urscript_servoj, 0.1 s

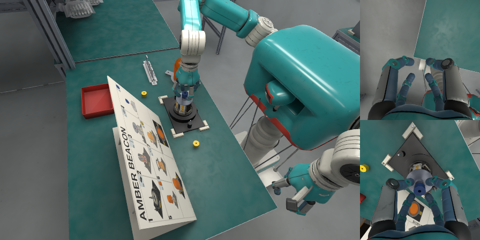R joints 111 58 -86 103 -70 85 160, 463 -166 877, 0 -1 -100, 6 100 -1, 35, tips 0 -24 123, 24 0 123, 0 25 123, -24 0 123. L joints 94 80 -57 117 -68 103 27, 400 289 931, -1 1 -100, 81 -58 -1, 36, tips 0 25 123, 25 0 123, 0 -25 123, -25 0 123. Torso joints 260. Camera 733 271 1398, -30 -51 -81, -90 42 7
servoj([1.9459, 1.0068, -1.5078, 1.8051, -1.2186, 1.4759, 2.7985]) # right
rq_move(183) # right
set_thumb([0.000, -0.024, 0.123]) # right
set_index([0.024, 0.000, 0.123]) # right
set_middle([0.000, 0.025, 0.123]) # right
set_ring([-0.024, 0.000, 0.123]) # right
servoj([1.6324, 1.3897, -0.9912, 2.0413, -1.1899, 1.7940, 0.4694]) # left
rq_move(182) # left
set_thumb([0.000, 0.025, 0.123]) # left
set_index([0.025, 0.000, 0.123]) # left
set_middle([0.000, -0.025, 0.123]) # left
set_ring([-0.025, 0.000, 0.123]) # left
set_torso([0.260])

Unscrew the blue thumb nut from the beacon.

servoj([1.9419, 1.0080, -1.5048, 1.8040, -1.2206, 1.4781, 2.7703]) # right
rq_move(194) # right
set_thumb([0.000, -0.020, 0.123]) # right
set_index([0.020, 0.000, 0.123]) # right
set_middle([0.000, 0.020, 0.123]) # right
set_ring([-0.019, 0.000, 0.123]) # right
